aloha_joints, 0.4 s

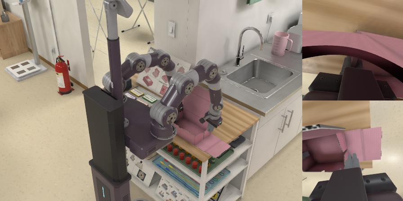R joints 4 43 28 92 42 16 -45, 463 -179 111, 10 17 -98, 1 -98 -17, 3. L joints -11 60 25 77 -1 18 11, 469 112 34, 0 0 -100, 0 -100 0, 13. Torso joints 842. Base. Camera -845 -1093 1393, 56 61 -57, 73 -68 -1
[-0.188, 1.044, 0.439, 1.348, -0.009, 0.307, 0.193, 0.14, 0.076, 0.754, 0.488, 1.607, 0.732, 0.274, -0.787, 0.03, 0.842, 0.000, 0.000, 0.000]

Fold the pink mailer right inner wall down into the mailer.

[-0.186, 1.058, 0.435, 1.335, 0.005, 0.315, 0.173, 0.07, 0.422, 0.763, 0.747, 1.293, 1.048, 0.545, -1.446, 0.00, 0.842, 0.000, 0.000, 0.000]
